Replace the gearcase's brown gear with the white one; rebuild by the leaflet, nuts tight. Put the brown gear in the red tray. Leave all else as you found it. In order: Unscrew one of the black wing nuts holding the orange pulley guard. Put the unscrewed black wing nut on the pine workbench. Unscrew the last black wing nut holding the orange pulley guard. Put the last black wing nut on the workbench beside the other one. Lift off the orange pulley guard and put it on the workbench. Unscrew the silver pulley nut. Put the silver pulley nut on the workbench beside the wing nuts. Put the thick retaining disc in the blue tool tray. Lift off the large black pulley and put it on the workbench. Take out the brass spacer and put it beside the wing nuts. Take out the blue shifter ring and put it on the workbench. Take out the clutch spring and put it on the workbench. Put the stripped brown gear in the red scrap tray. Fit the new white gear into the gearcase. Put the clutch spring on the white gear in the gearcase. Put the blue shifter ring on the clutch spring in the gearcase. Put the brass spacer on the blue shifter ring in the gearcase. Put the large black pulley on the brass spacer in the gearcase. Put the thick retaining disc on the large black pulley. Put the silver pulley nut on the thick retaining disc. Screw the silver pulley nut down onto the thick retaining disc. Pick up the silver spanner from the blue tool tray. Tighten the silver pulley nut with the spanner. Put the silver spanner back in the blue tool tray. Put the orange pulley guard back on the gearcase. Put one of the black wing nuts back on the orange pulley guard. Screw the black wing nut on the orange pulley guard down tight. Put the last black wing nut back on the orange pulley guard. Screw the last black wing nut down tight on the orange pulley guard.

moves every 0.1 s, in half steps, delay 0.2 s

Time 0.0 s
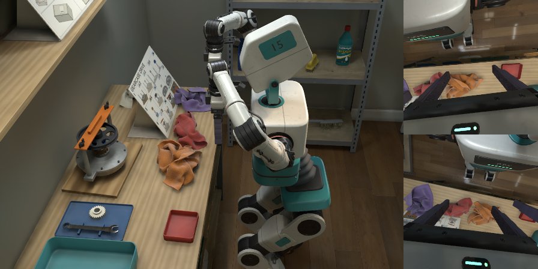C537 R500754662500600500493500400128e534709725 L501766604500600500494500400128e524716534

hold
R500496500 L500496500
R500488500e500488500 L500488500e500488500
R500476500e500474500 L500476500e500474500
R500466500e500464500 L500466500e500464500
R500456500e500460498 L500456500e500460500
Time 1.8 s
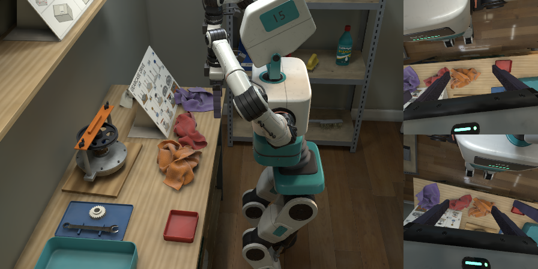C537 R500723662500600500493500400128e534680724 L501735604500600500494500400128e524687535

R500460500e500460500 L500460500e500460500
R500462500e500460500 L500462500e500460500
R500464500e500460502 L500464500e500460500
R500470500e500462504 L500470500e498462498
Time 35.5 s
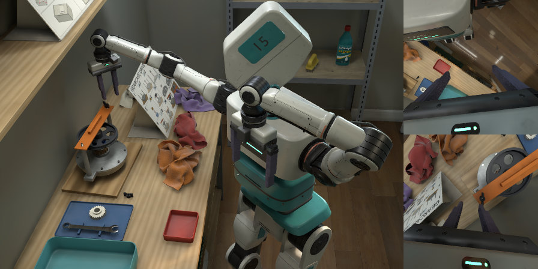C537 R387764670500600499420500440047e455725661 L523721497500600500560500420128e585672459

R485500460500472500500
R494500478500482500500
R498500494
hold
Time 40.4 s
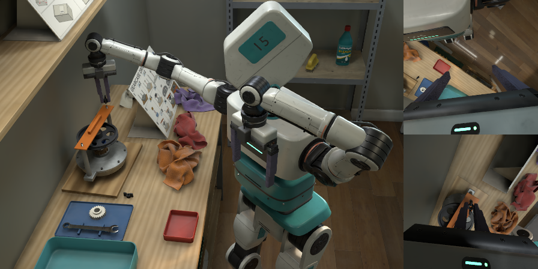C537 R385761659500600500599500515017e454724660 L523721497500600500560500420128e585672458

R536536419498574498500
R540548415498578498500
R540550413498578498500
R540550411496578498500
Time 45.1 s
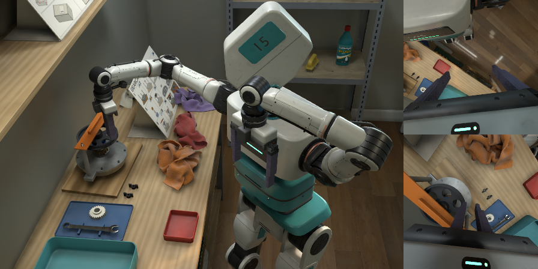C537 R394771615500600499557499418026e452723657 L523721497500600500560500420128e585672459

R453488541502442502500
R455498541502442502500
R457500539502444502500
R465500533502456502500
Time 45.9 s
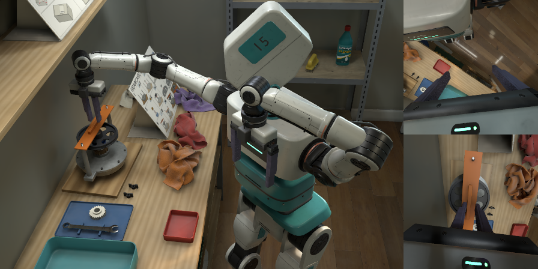C537 R377766630501600500598499478026e447718649 L523722496500600500560500420128e585672459

hold
hold
R498516500
R498530500
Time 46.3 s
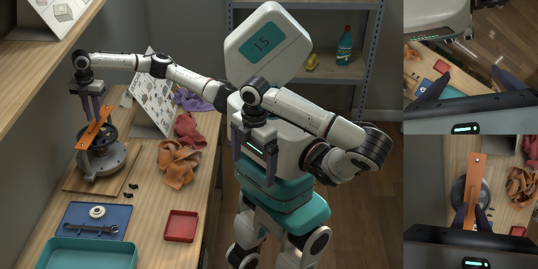C537 R377766631500600500598500479026e447719650 L523721496500600500560500420128e585672459

R500532502
R500524500
R500514500
R500504500
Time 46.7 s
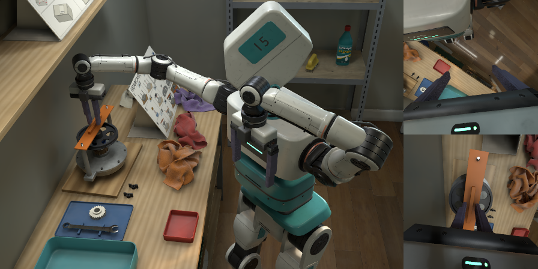C537 R377771631500600500598500479026e447721651 L523722497500600500560500420128e585672459

hold
R500498500500500500480
hold
R500500500
hold
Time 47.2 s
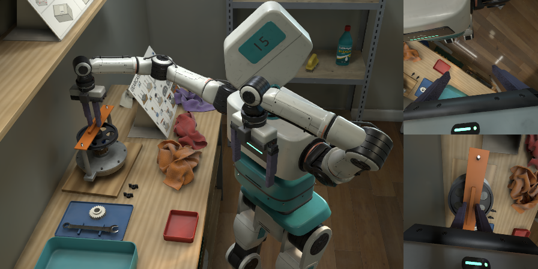C537 R377772631500600500598500479026e447721651 L523722497500600500560500420128e585672459

hold
hold
hold
hold
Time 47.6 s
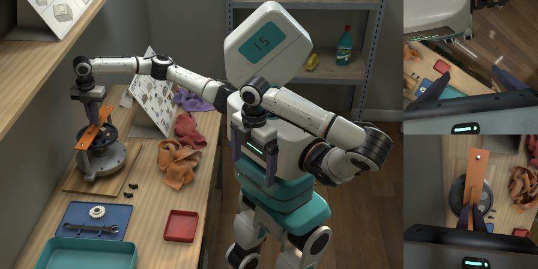C537 R377772631500600500598500479011e447721651 L523722496500600500560500420128e585672459

R500486500
R500472500
R500466498
R502468498
R506462490e500480494
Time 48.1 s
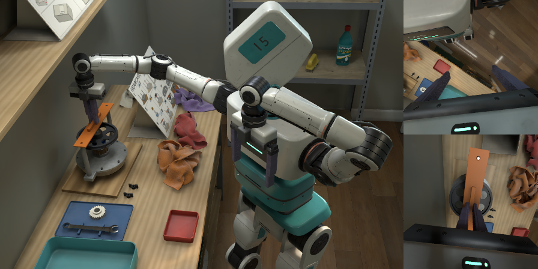C537 R377768631500600500598500479011e447720650 L523721497500600500560500420128e585672459

R516460478
R527472461
R539492447
R547520435
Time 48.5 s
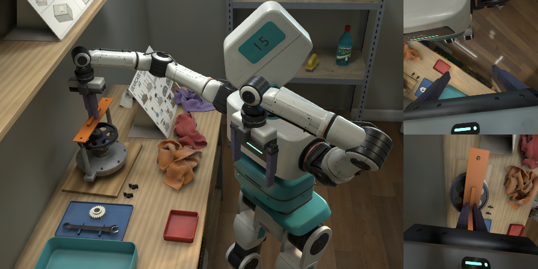C537 R380760626500600500598500479011e447717650 L523721496500600500560500420128e585672459

R551542429
R553552425
R555554423
R557556423
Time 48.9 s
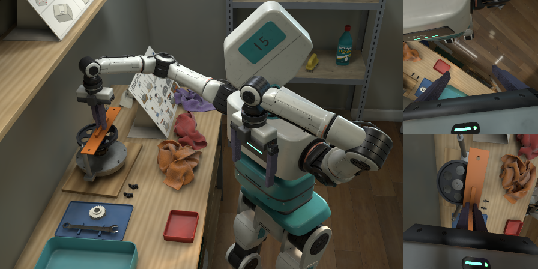C537 R391768611499600501598501479011e449721653 L523721497500600500560500420128e585672459

R555556425e498504498
R555556425e494500492
R553556423e490498486
R553560425
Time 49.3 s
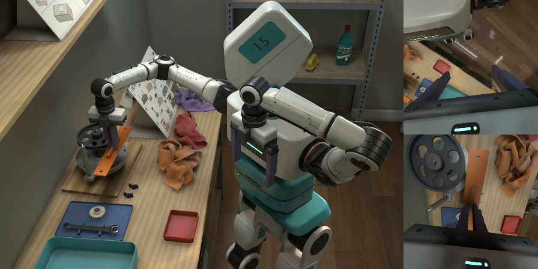C537 R403780594500600500598501479011e449722653 L523721497500600500560500420128e585672459

R553560427
R553560427
R551558427
R551558427
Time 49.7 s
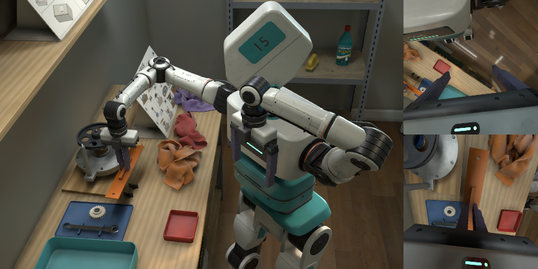C537 R414793578500600500598500479011e444722646 L523721497500600500560500420128e585672459

R551558427e473496447
R549558433
R541558441
R527570461
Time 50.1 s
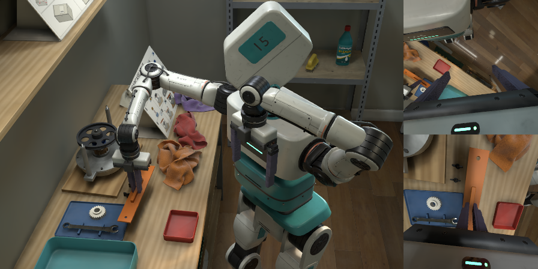C537 R425806562500600500598500479011e438722634 L523721496500600500560500420128e585672459

R512578482
R504570496
R502556500
R500540500
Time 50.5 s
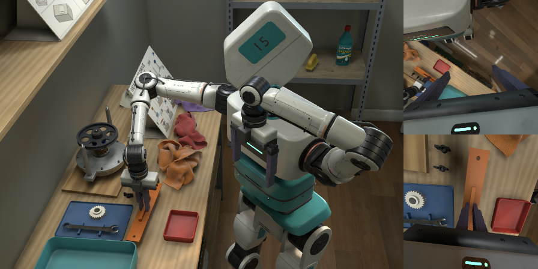C537 R429822557500600500598500479011e435728627 L523722497500600500560500420128e585672459

R500526500
R500514500500502500500
hold
hold
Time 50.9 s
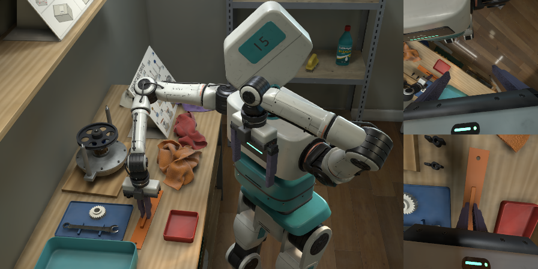C537 R429828557500600500598500479011e435731625 L523721497500600500560500420128e585672459

hold
R500500500
hold
hold
hold
R500500500500500500515
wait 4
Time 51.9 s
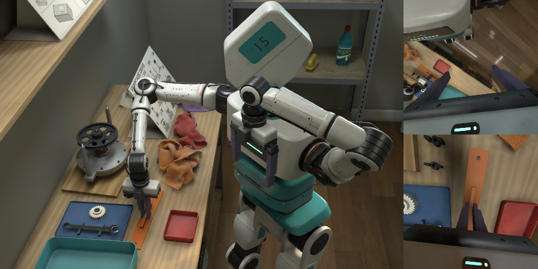C537 R429828556500600500598500479015e435731625 L523721496500600500560500420128e585672459

hold
R500492500
R500470500
R496450506500508500503
R486440520500528500500
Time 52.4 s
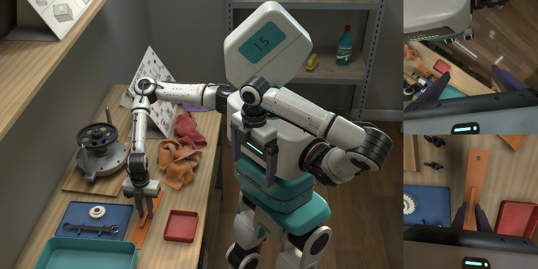C537 R429827556500600500598500479026e435730626 L523722496500600500560500420128e585672459

R473438539500552500500
R457440559502580498500
R449444571502600498500e527486561
R447444575500608500500e531484559
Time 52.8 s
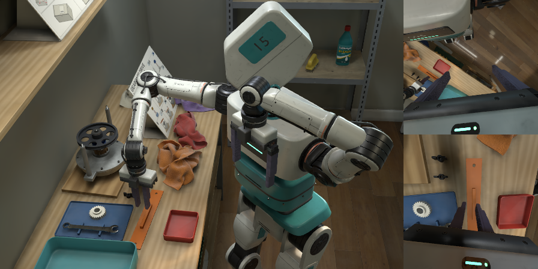C537 R425814563500600500587500451029e438726636 L523722496500600500560500420128e585672459

R447444575500608500500
R447444575502608500500
R445444577502608500500
R445444575502608500500
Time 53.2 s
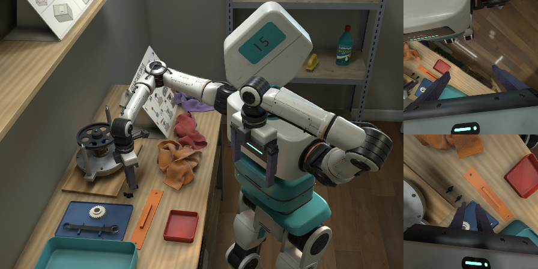C537 R413801579500600499524499403029e445725649 L523722496500600500560500420128e585672459

R445444575502608500500
R445444575502606500500
R445446575500606500500e510492512
R445452575500608500500e506486506
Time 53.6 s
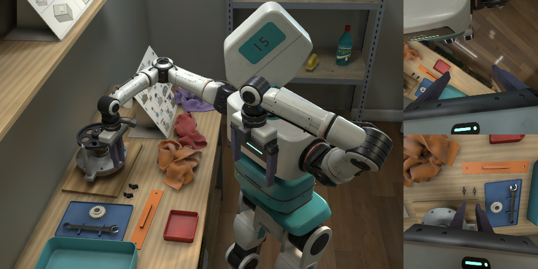C537 R401788596500600500444500417029e450725654 L523721497500600500560500420128e585672459

R445460575502608500500
R447464575502608500500
R447470575502606500500
R447482573502604502500
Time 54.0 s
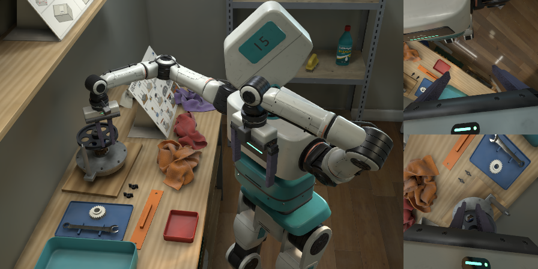C537 R389778613501600499401500485029e450723655 L523722497500600500560500420128e585672459

R451492565502592502500
R463498551502570500500
R477498530502546500500
R488500512502520502500
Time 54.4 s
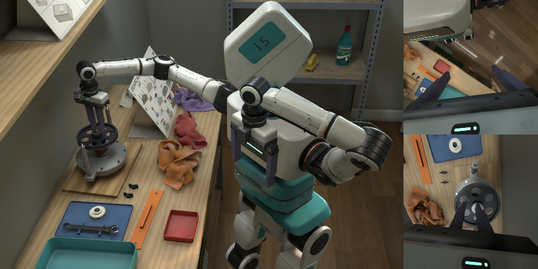C537 R379774628501600499417501556029e448722652 L523721497500600500560500420128e585672459

hold
hold
hold
R500500500
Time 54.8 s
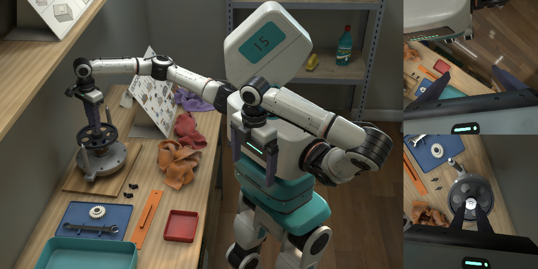C537 R377774631500600500426500567029e448722651 L523721496500600500560500420128e585672459

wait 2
R500512500
R500522500
R500524500
R500520500
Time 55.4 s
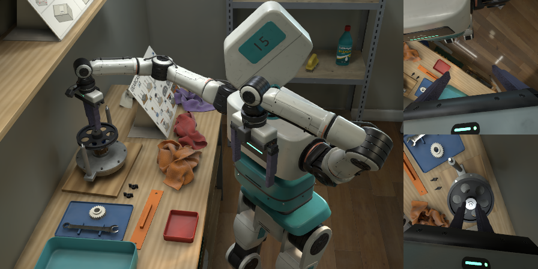C537 R377776631500600500425500567029e448722652 L523722496500600500560500420128e585672459

R500512500
hold
hold
R500500500500500500483
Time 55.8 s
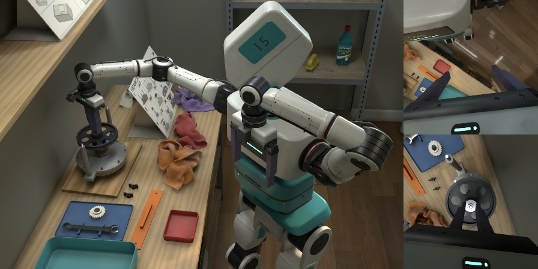C537 R377780630500600500425500567029e448723652 L523722496500600500560500420128e585672459

hold
hold
hold
hold
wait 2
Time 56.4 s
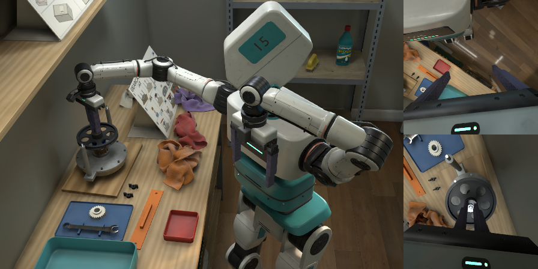C537 R377780631500600500425500567016e448723652 L523721497500600500560500420128e585672459

hold
R500498500500452500500e502494500
R500498500500404500500
R500498500500386500500
R500498500500386500500
R500498500500386500500
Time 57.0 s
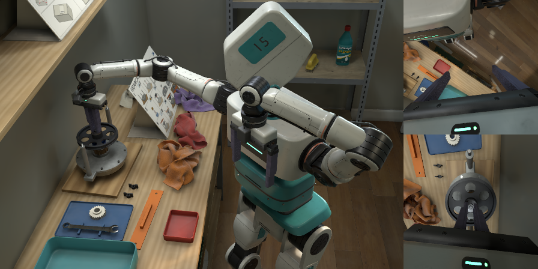C537 R377780630500600500401500516016e448723652 L523721497500600500560500420128e585672459

R500498500500386500500e502494500
R500498500500386502500
R500498500500386502500
R500498500500386500500
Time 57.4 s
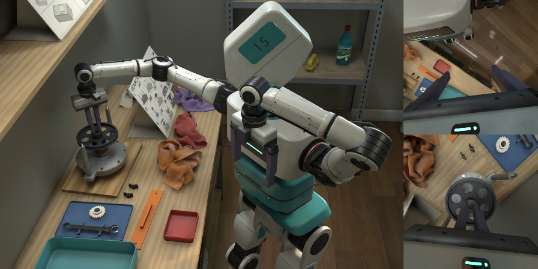C537 R377780631500600500424500435016e448723652 L523721497500600500560500420128e585672459

R500498500500388500500
R500498500500388500500
R500498500500386500500e502494500
R500498500500386500500
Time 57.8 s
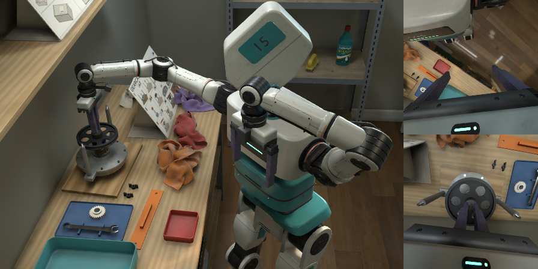C537 R377779631500600500500500400016e448723652 L523721497500600500560500420128e585672459

R500498500500386500500
R500498500500388500500
R500498500500388500500
R500498500500386500500
